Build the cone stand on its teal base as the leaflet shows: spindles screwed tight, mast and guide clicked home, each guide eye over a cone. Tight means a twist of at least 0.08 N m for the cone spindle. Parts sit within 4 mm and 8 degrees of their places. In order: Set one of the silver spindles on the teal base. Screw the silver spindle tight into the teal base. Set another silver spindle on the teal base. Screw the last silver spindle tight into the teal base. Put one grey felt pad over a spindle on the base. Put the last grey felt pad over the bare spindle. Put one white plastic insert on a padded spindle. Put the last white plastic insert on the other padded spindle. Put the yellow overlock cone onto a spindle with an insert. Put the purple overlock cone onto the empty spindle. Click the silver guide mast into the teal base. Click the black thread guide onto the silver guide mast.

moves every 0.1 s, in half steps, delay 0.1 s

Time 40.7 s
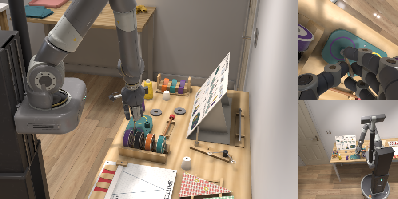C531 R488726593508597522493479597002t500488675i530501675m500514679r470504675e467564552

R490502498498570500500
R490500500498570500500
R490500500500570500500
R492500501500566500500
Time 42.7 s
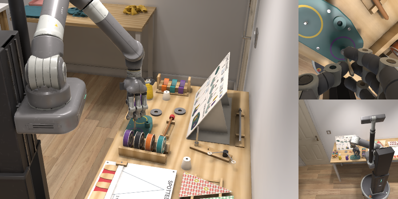C531 R488726596496597478524480405002t500488676i530501675m500514680r470504675e419592615

R507498497500608500500
R505498495500608500500e527538519
R505498493500606500500
R503498492500606500500
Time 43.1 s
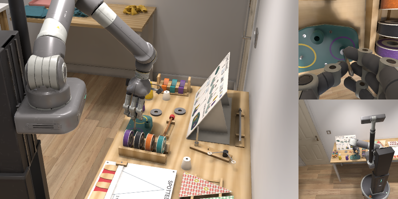C531 R489726595481597488446479418002t500488676i530501675m500513679r470503675e425600619

R503498492500590500500t500506498m500489496
R501498494500546502500t500501499m500498499
R501498496500512500500t500499500i500501500m500501500r500501500
Rt500498500i500503500m500502500r500503500
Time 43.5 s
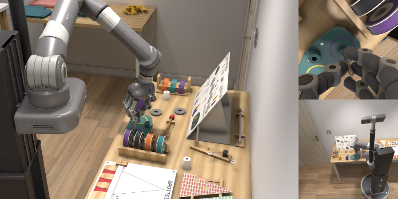C531 R489725595477597499413479456004t500487676i530501675m500514680r470503675e427603620

R498500498500498500500t500496499i500505500m500503499r500505500
Rt500494500i500510501m500505499r500508501
Rt500493499i500511502m500503499r500509502
Rt500496500i500510502m500501499r500508502
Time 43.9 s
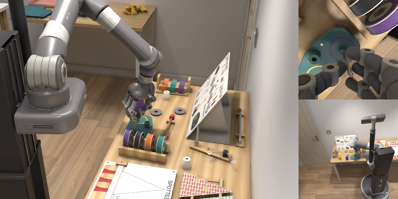C531 R489726594477597499413479456013t500483676i530508675m500518679r470509676e427602620

Ri500507502r500506502
Rr500504501
hold
Rt500501500
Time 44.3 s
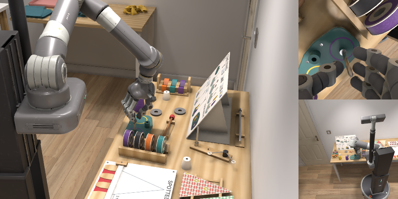C531 R489726594477597499413479456015t500480676i530516678m500518678r470516678e427602620

R500500500500482500500
R499500504500438500500i500501500r500501500
R497500506500400500500e479480493
R495498505500388500500
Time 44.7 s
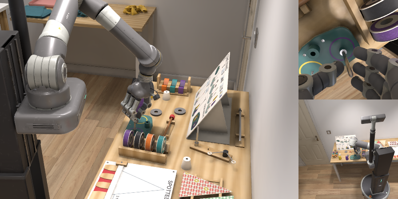C531 R489726595480597490440479423014t500480676i530517678m500518678r470517678e425600619

R493498505500388500500
R493500505500388500500
R493500503500388500500
R492498499500388500500
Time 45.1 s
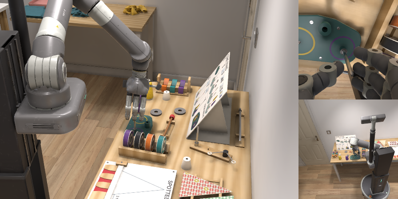C531 R488726596494597478520480404014t500481676i530517678m500518678r470518678e420591614

R492498497500388498500
R492500497500388498500m500499500
R495500495500388500500
R497500493500388500500
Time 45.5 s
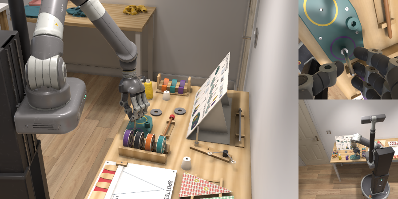C531 R487726595513597482586480454014t500481676i530517678m500518678r470518678e420578604

R497500493500394500500
R499498496500408500500
R499498496502420500500
R501498496502428500500
